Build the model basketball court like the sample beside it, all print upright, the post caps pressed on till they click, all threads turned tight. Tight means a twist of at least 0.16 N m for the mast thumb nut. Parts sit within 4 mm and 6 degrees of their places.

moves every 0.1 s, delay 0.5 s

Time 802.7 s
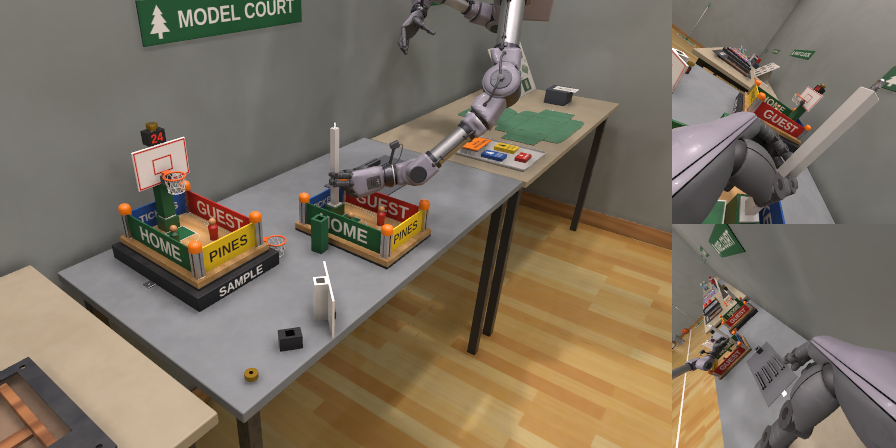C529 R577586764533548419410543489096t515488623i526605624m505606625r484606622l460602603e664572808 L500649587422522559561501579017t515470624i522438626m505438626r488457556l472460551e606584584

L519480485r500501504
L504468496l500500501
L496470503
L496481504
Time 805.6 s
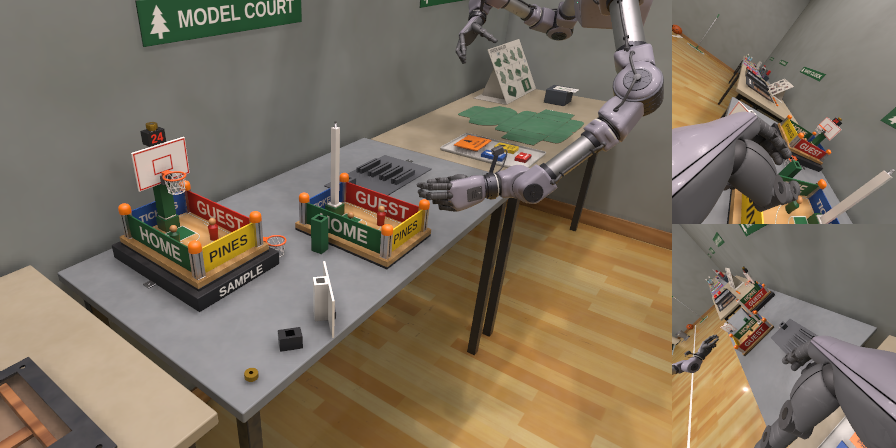C529 R629586722533548419410543489096t515488623i526605624m505606625r484606622l460602603e716572767 L560635539422522559561501579031t515476624i523430626m505430626r489460566l473462559e668573529

B439524500
B444522501
B447520501
B452518500
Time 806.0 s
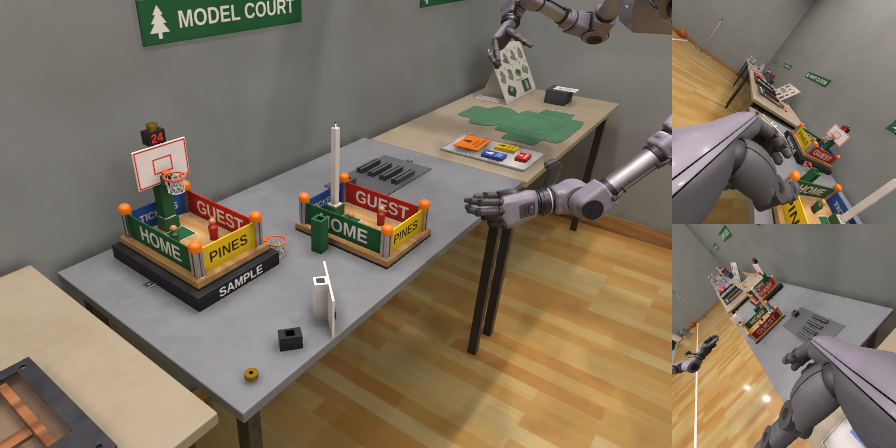C529 R654586702533548419410543489096t515488623i526605624m505606625r484606622l460602603e740572747 L584636519422522559561501579031t515476624i523430626m505430626r489460566l473462559e692573509

B457517500
B463515500
B469512500
B475509500
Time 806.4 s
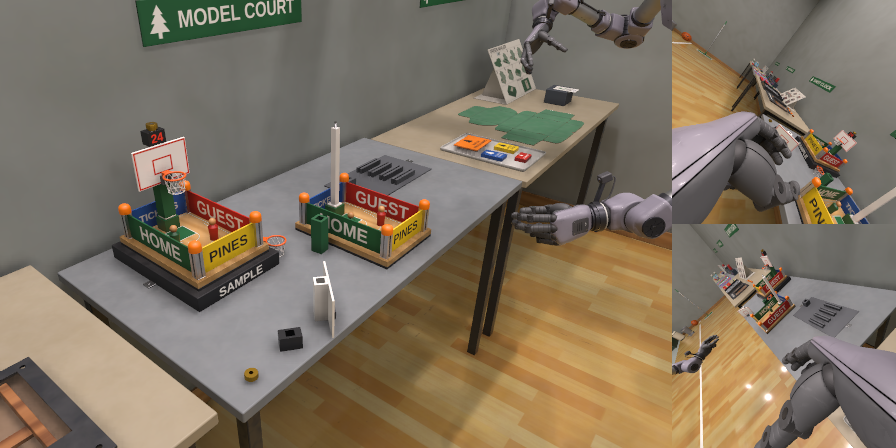C529 R675586685533548419410543489096t515488623i526605624m505606625r484606622l460602603e762572729 L606635502422522559561501580031t515476624i523430626m505430626r489460566l473462559e714573492

B481507500
B488505500
hold
B500503498
